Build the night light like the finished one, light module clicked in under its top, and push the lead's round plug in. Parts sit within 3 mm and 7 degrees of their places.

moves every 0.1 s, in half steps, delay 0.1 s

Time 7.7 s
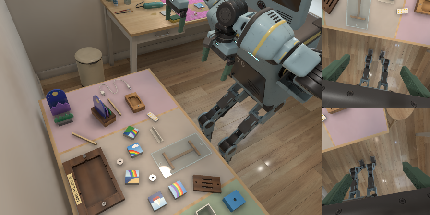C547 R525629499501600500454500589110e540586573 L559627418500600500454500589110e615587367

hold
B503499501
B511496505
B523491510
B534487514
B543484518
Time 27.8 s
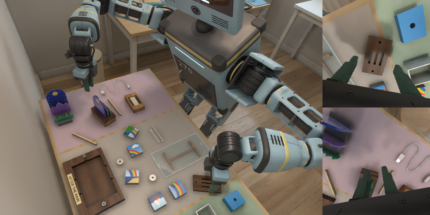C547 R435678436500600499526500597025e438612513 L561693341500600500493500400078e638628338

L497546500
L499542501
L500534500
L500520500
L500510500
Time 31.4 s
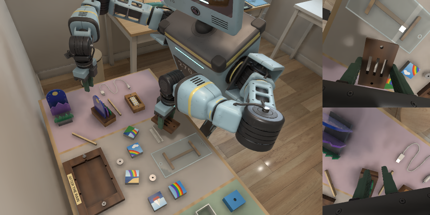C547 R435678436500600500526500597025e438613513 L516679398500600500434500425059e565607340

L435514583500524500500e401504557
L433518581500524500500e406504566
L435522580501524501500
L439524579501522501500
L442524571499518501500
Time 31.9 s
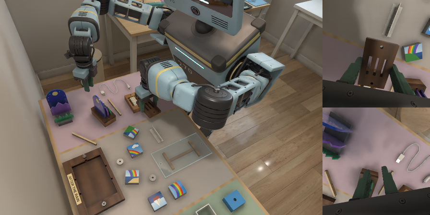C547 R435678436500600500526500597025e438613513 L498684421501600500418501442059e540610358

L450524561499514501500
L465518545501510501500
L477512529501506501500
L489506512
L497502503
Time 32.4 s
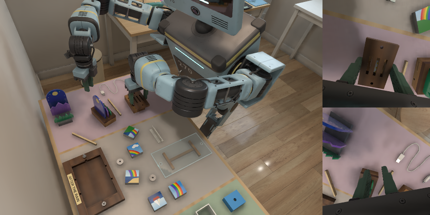C547 R435678436500600499526500597025e438613513 L490689432500600500414500449059e531615368

hold
hold
L494504508
L489508518
L483512526
L480512529500502500500
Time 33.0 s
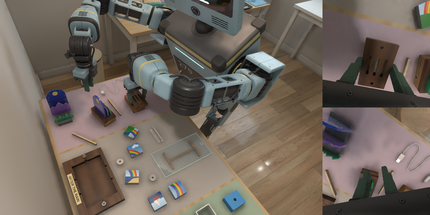C547 R435678436500600499526500597025e438613513 L487690435500600500414500449059e528616372

L483514523
L489514515
L495512507500500500500
L499508501
L500508500
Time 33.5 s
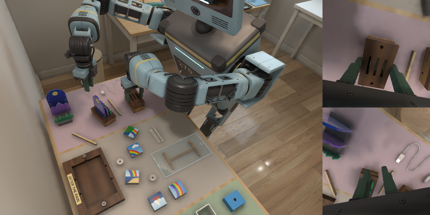C547 R435678436500600499526500597025e438613513 L485693439500600500413500450059e525619376

L501510499
L500512500
L500512500
L500514500
L500514500
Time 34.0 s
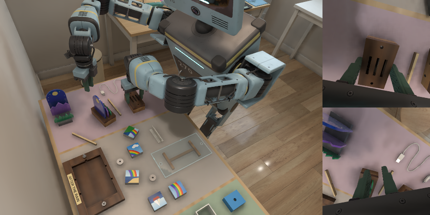C547 R435678436500600499526500597025e438613513 L485696439500600500413500450059e525620376

L500518500
L500522500
L500524500
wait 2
L500510500e498498504
L500498500499500499517e498490507
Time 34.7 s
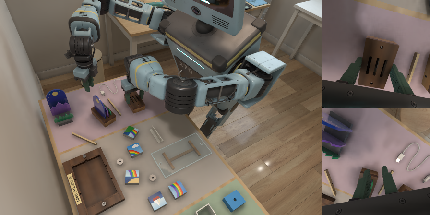C547 R435678436500600499526500597025e438613513 L485697439500600500413500450059e525621376

L500496500
hold
hold
R500498497500498500497 L500498500
R494498484500492500500 L500494500
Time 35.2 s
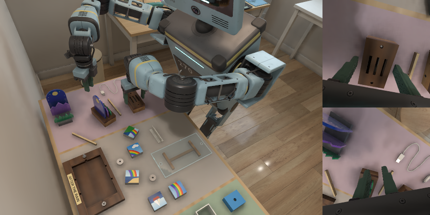C547 R435678436500600499526500597025e438612512 L485696439501600500413500450076e525619377

R486496467500486500500 L500488500
R476496452500474500500 L500480500
R468498440501462501500e503502435 L501474499
R459502437501454501500e507504430 L510468491500506500500
R455504438499450501500 L525464480500512500500
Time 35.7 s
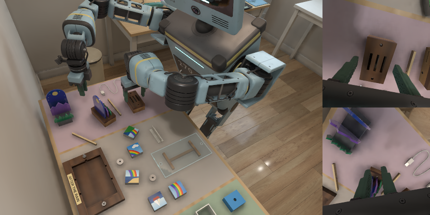C547 R429678424500600500502500600022e439613498 L485691439500600500413500451076e526616375

R453510442499450501500 L544464465500520500500
R450514448499452501500 L560468454500528500500
R451516455500458500500 L569474446500534500500
R455514462501466501500 L570478443500536500500
R466514474500478503500 L572482443499538499500e560484438
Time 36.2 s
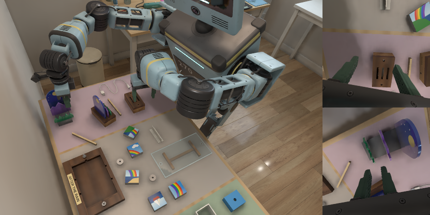C547 R417680410501600500462501593022e441619484 L498683429500600500405500470076e535611363

R475510485499486501500 L574486442499538499500e566488438
R486504494 L574488444501536499500e571498439
L572492446501534499500e572500446
L565494450499528499500
L553496457499522499500
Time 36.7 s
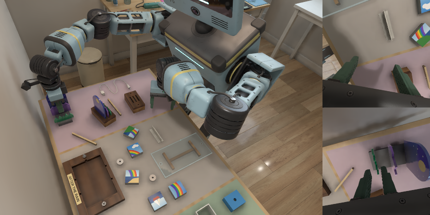C547 R411682406500600500451501587022e444622477 L520679412499600500400499507076e558609343

L540498470499514499500
L525500480499508499500
L510500491
L503500497
hold
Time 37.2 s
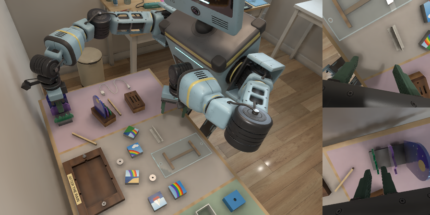C547 R411682406500600499451501587022e444622477 L528678405500600500402500517076e565610339

hold
R500516500
R501534499501498499500
R501550499
R500556497
R499550499
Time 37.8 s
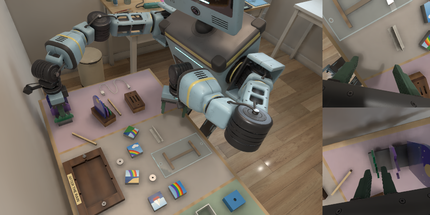C547 R411691406501600500451500587022e444627475 L528678405500600499401500517076e565610339

R500540500
R500526500
R500514500
hold
hold
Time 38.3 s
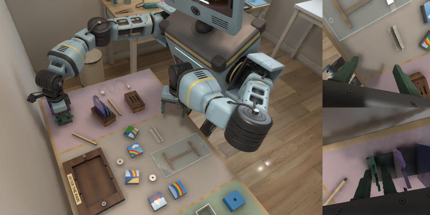C547 R411698406501600500451500587022e444630475 L528678405500600499401500517076e565610339

R500500500500500500478
hold
hold
hold
hold
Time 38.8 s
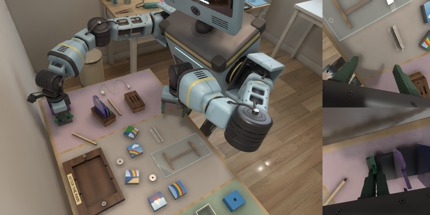C547 R411698406501600500451500587004e444630475 L528678405500600499401500517076e565610339

hold
R500494500
R500486500
R500478500
R500470500
R501454504500508500500
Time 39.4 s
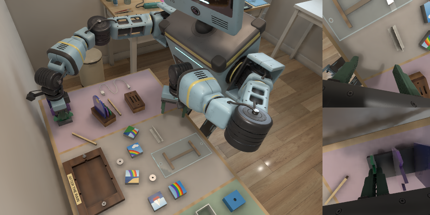C547 R411694406501600500450500587004e444628475 L528678405500600499401500517076e565610339

R505438509501518499500
R513424521501526499500e496446531
R524422535500534500500e488442549
R537438553500538500500
R549460563500540500500
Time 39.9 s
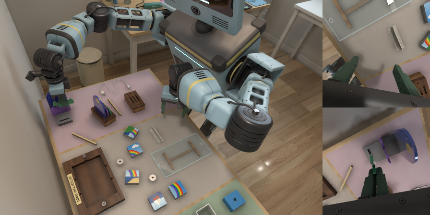C547 R417675414500600500475500597004e441615487 L528678405500600500401500517076e565610339

R560480567500542497500
R570494566500546497500
R575506562501548499500e498480572
R579512555500548500500
R582516550499548499500
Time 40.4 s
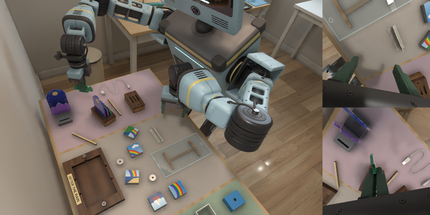C547 R433673430500600500514500599004e439610505 L528678405500600500401500517076e565610339

R584518543500548497500
R587518537501550499500
R592516530501550499500e503488516
R595514522499546499500e506484497
R598516516500546500500e504484483
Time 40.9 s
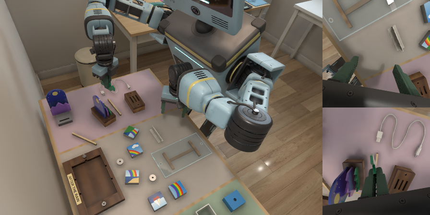C547 R460678441500600499560501580004e440607514 L528678405500600500401500517076e565610339

R597514509501544499500e503484468
R596516502500540497500e505486452
R588518496499534499500e507486445
R577520493500528500500
R550524493501520499500
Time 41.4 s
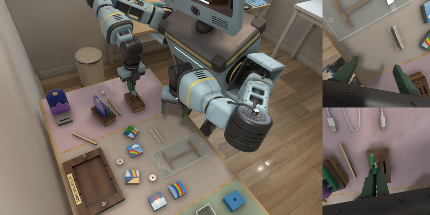C547 R485683442499600500584501554004e442603501 L528678405500600499401500517076e565610339

R524524494499512499500
R509516498499506499500
hold
hold
hold
R497502500
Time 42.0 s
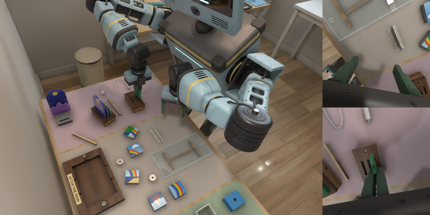C547 R489686441500600499587500550004e442605497 L528678405500600499401500517076e565610339

R497506500503498500500
R499510501
R499512501
R500512500
R500512500
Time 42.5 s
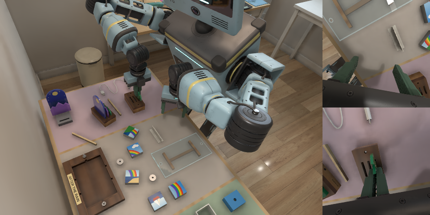C547 R488688441500600501586499550004e441606496 L528678405500600499401500517076e565610339

R499512499
R500510500
R500510500
R500510500
R500510500
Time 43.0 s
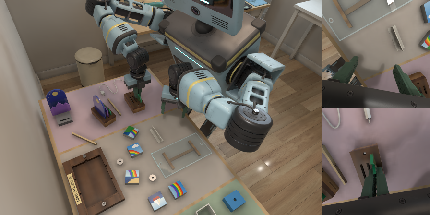C547 R488691441500600501586499550004e441608495 L528678405500600499401500517076e565610339

R500508500
hold
R500500500
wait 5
R500500500500500500516
hold
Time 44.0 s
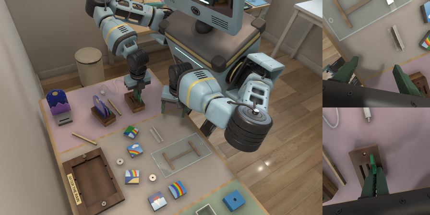C547 R488692441500600501586500550004e441608495 L528678405500600499401500517076e565610339

hold
hold
R499494501
R500482500
R500470500
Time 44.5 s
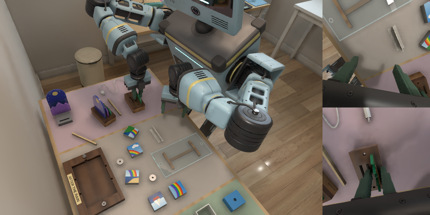C547 R488691441500600501586499550020e441607495 L528678405500600499401500517076e565610339

R500458500
R493452501500496500500
R474454501500488500500
R450460499500478500503
R425464495500466500500
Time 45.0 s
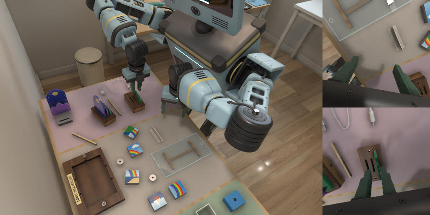C547 R484680441500600500583500556020e441604503 L528678405500600499401500517076e565610339

R410468492500458500500e498504545
R404474489501454501500
R406478485501450501500
R410482481500448500500
R410486478500448500500
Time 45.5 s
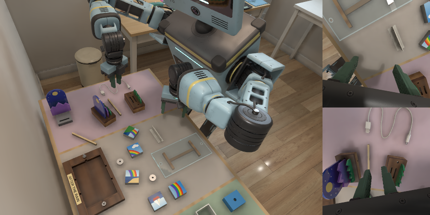C547 R462673438500600501557499582023e440606511 L528678405500600499401500517076e565610339

R409490477500446500500e496512490
R411490473499446501500e498506483
R414492470499446501500
R414496467500448500500
R413500466500448500500
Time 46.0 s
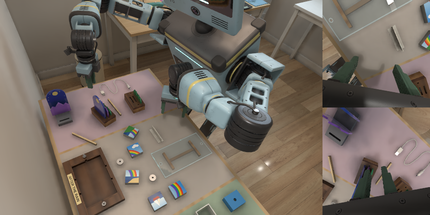C547 R437669431501600500510500599023e439609508 L528678405500600499401500517076e565610339

R413504463500448503500
R413510457500450503500
R419518455499456501500
R429528457499464501500
R447532465500472503500
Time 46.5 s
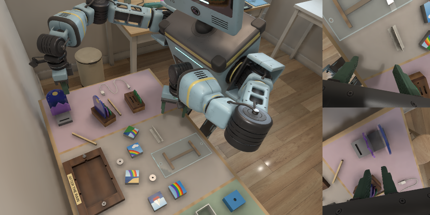C547 R412672419502600500462500592023e440617489 L528678405500600499401500517076e565610339

R470532479501480501500
R488524489499488501500
R497512497499496501500
hold
R500500500
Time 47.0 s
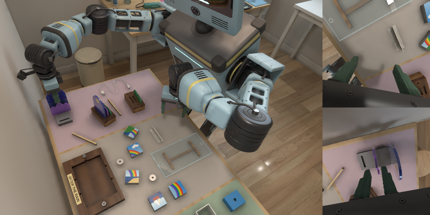C547 R406678415501600500450500587023e441621484 L528678405500600499401500517076e565610339

hold
R500506500
R500516500
R500530503e499506501
R499540501
R500540500
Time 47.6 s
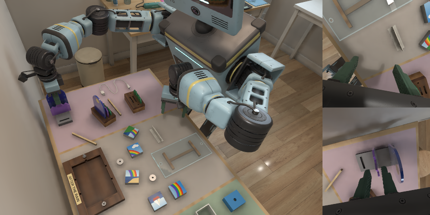C547 R406682416501600501450500587023e441622484 L528678405500600499401500517076e565610339

R500534500
R500524500
R500514500
R500506500
hold
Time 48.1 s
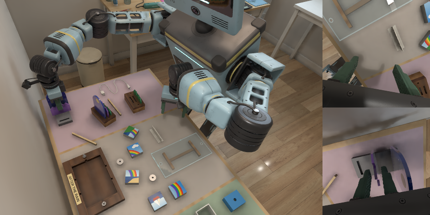C547 R406690416501600501450500587023e441625484 L528678405500600499401500517076e565610339

R500500500501500501477
R500500500
hold
hold
hold
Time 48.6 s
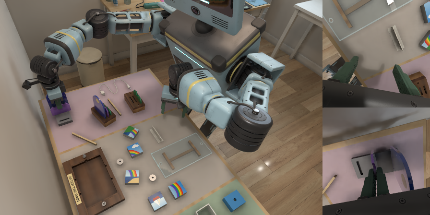C547 R406690416500600501450499587004e441625483 L528678405500600499401500517076e565610339

hold
R500494500
R500486500
R500478500
R503472500500502500500
R514462509500510500500
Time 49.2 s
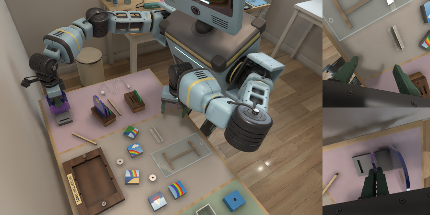C547 R406687416500600501450499587004e441624484 L528678405500600499401500517076e565610339

R530452521500520500500
R551446532499530499500
R569448538499538499500
R579454540500544500500e498460566
R581462540501548499500e501464558
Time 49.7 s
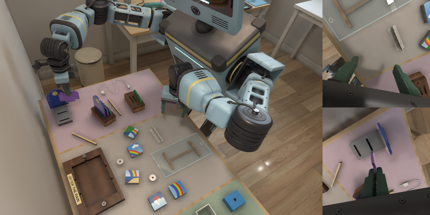C547 R421672424499600500479500598004e439613499 L528678405500600500401500517076e565610339

R584468537500550497500e503470551
R586474533500552497500e505474547
R588482531501552499500e505478533
R588486529501552499500e507476526
R589492524499554499500
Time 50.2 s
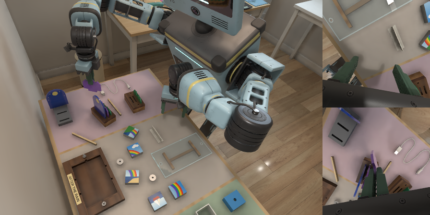C547 R444665433500600500527500596004e440606510 L528678405500600500401500517076e565610339

R592498522499554499500
R591504518501552499500
R596510513501550499500
R596520511499548499500e508480479
R590528508499546499500e510478469
